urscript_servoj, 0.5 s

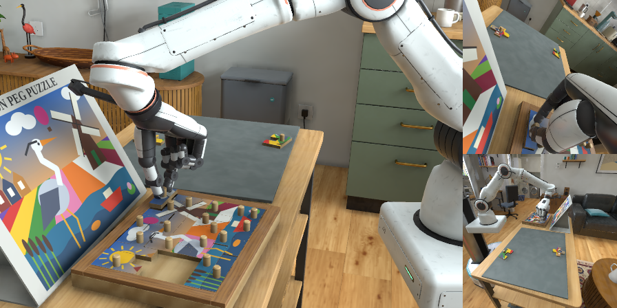R joints -7 36 78 -64 113 99, 630 -45 827, 0 0 -100, -56 -83 0, 0, tips 21 53 176, 23 82 178, 9 62 96, -14 59 85, -30 57 77. Torso joints 364. Base. Camera 555 983 1301, -5 -93 -37, -100 4 3
servoj([-0.1211, 0.6226, 1.3609, -1.1127, 1.9654, 1.7358])
rq_move(255)
set_thumb([0.021, 0.053, 0.176])
set_index([0.023, 0.082, 0.178])
set_middle([0.009, 0.062, 0.096])
set_ring([-0.014, 0.059, 0.085])
set_little([-0.030, 0.057, 0.077])
set_torso([0.364])
set_base([0.000, 0.000, 0.0000])

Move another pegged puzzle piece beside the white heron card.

servoj([-0.1216, 0.6315, 1.3703, -1.1000, 1.9420, 1.7565])
set_thumb([0.022, 0.057, 0.175])
set_index([0.023, 0.078, 0.176])
set_ring([-0.014, 0.059, 0.086])
set_little([-0.030, 0.057, 0.078])
